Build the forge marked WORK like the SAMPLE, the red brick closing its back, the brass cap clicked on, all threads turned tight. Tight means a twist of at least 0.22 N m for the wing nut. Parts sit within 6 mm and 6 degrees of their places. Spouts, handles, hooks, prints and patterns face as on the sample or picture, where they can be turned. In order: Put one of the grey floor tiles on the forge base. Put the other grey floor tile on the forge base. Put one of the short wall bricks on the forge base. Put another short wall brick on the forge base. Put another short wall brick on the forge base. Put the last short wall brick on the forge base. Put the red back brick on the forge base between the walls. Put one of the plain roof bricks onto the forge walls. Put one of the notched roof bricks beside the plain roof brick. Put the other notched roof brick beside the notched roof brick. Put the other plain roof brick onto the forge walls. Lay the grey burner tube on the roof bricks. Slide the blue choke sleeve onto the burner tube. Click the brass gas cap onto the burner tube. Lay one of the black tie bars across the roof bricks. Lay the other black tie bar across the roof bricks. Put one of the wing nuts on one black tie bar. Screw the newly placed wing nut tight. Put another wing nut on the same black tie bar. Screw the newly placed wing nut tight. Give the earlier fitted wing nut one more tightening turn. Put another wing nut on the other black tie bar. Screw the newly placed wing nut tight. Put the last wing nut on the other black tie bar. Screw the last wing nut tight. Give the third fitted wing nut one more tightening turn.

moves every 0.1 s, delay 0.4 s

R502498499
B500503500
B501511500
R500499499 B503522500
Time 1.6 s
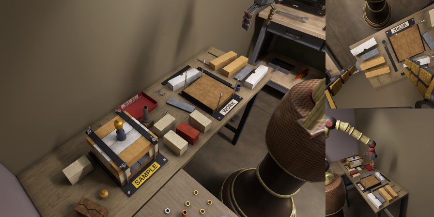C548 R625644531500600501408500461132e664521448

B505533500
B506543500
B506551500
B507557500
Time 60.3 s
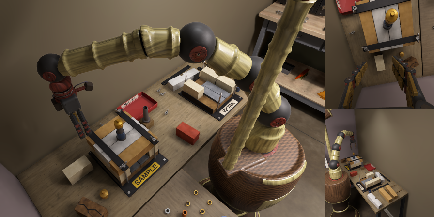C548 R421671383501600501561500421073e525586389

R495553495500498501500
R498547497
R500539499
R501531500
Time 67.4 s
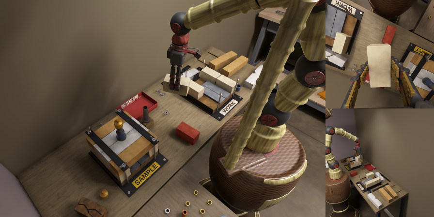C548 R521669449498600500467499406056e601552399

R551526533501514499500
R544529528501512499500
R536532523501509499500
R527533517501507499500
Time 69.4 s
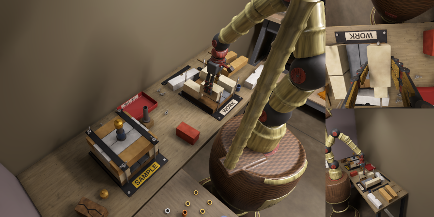C548 R569705478500600500430500428056e599558415

hold
R501510500
R501521500
R501524500
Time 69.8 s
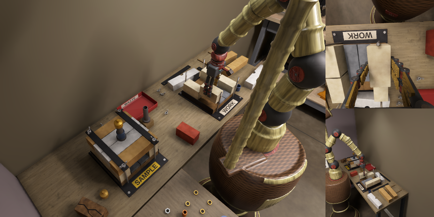C548 R569709478500600500430500428056e598559417

R501517500
R502511499
R503508499
R503508499
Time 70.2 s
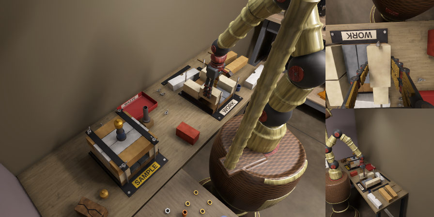C548 R569713478500600500430500428056e596561421

R501508499
hold
hold
R501499500
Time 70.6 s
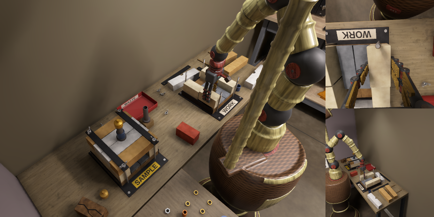C548 R569720478500600500430500428056e594563426

hold
R501500500500500500510
R501500500500500500507
hold
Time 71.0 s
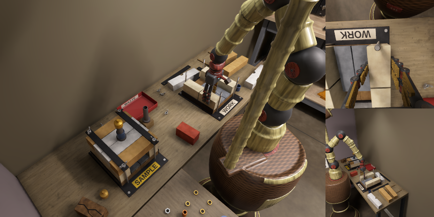C548 R569722478500600501430500428056e593564427

hold
hold
R502498499
R502495499
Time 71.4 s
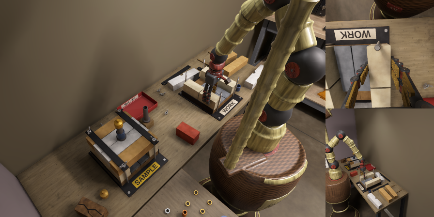C548 R569722478500600501430500428056e593565428

R502484499
R500473498500500500510
R495466490
R488469479499499500500
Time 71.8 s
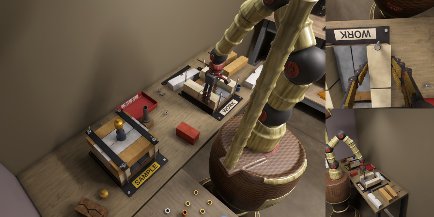C548 R569723478500600501430500428063e593565428

R480481466500498500500
R473495456500498500500
R470503451499497500500
R470505451499497501500
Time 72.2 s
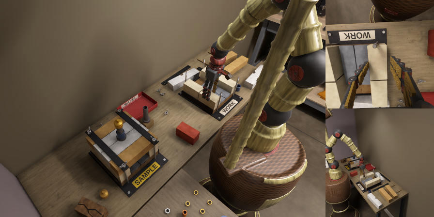C548 R568712476500600501430501428063e596560420

R471506451499497501500
R471507450
R472509451499498501500
R473510454499497501500
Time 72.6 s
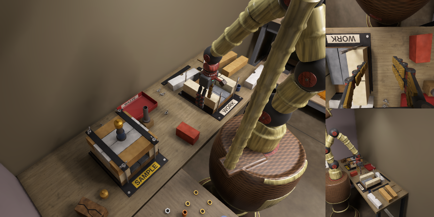C548 R556710458501600501433502426073e597558410

R476511460
R480513466498498502500
R486515475
R492515484
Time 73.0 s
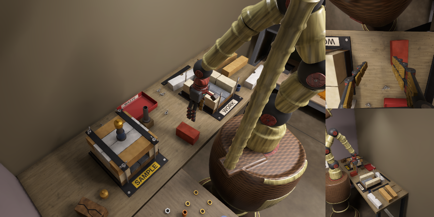C548 R543714438501600502435502424073e593558405

R496510492
hold
hold
hold
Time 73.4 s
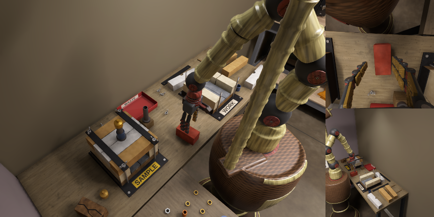C548 R535719426500600501437501422073e586560404

R501506499
R501515499500499500500
R501520499
R500518500
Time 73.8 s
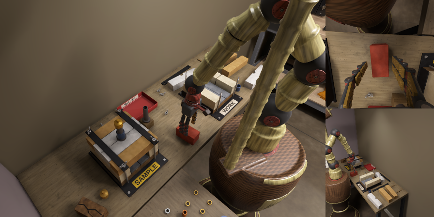C548 R535721425499600500437500422073e584562405

R502514500
R502509500
R502504499
hold
